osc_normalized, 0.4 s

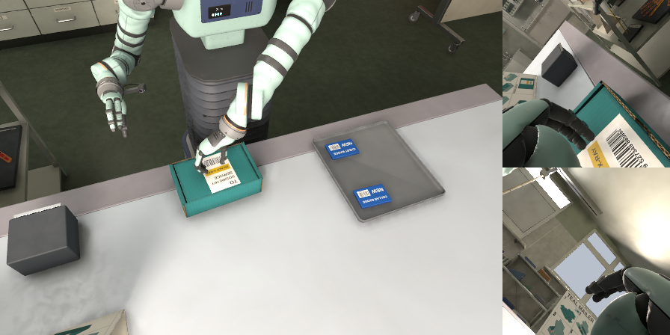R 409 -378 945, 85 -4 -53, 53 -2 85, 81, tips 13 -9 104, 18 88 105, 3 89 106. L 517 -189 864, 5 1 -100, -13 99 0, 36, tips 12 -15 105, 18 -64 105, 3 -64 105. Base. Camera 1017 -295 1541, -55 23 -81, 35 94 3

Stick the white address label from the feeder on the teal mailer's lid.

[-0.003, 0.002, 0.002, 0.000, 0.000, 0.000, -1.00, 0.000, 0.000, 0.000, 0.000, 0.000, 0.000, 0.000, 0.000, 0.000, -0.073, 0.001, -0.084, 0.000, 0.000, 0.000, 0.09, 0.000, 0.000, 0.000, 0.000, 0.000, 0.000, 0.000, 0.000, 0.000, 0.000, 0.000, 0.000]
